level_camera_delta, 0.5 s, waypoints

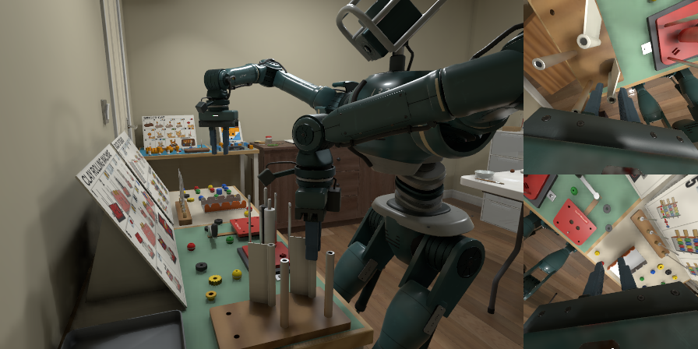R -130 146 1003, 0 100 0, -98 0 21, 26. L 90 261 552, 0 100 0, 30 0 96, 28. Base. Camera 372, 0 22 98, 100 1 0

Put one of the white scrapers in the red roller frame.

R500501501 L500506500500500501472 B500500500
